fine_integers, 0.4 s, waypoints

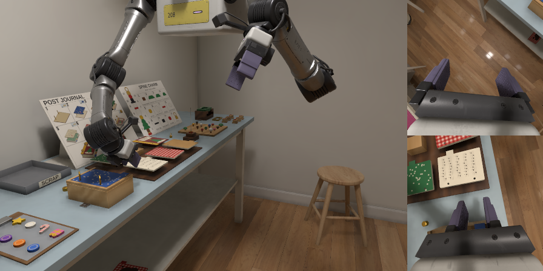R 343 -27 97, -69 -17 -70, -24 97 -1, 33. L 330 381 384, 55 -8 -83, -63 -70 -34, 94. Base. Camera 949 770 443, -75 -60 -26, -63 78 -1
34332,-2671,9672,2778,-23349,1239,3318,33023,38081,38372,-26348,11427,-8399,9400,0,0,0

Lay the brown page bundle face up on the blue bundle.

18486,-7262,10621,2783,-24181,1061,3618,32996,38091,38369,-26343,11421,-8389,9400,11,-7,2
